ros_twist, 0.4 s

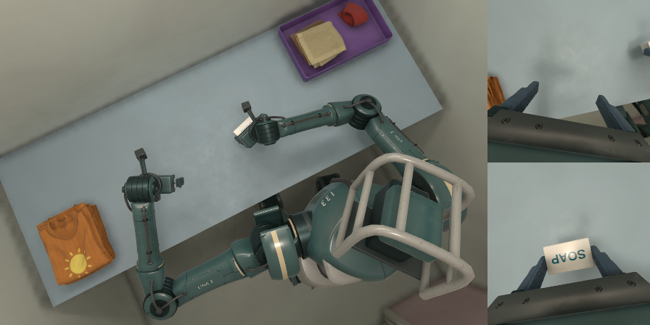R 407 181 884, 30 18 -93, 48 -88 -2, 80. L 300 479 1009, 16 -5 -99, -25 -97 1, 110. Base. Camera 153 272 2061, 13 -4 -99, -27 -96 0

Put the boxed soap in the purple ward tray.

right_twist: {linear: {x: 0.054, y: -0.143, z: 0.059}, angular: {x: 0.01, y: -0.01, z: -0.10}}
right_gripper: {position: 0.077}
left_twist: {linear: {x: 0.000, y: 0.000, z: 0.000}, angular: {x: 0.00, y: 0.00, z: 0.00}}
left_gripper: {position: 0.110}
cmd_vel: {linear: {x: 0.000, y: 0.000}, angular: {z: 0.000}}
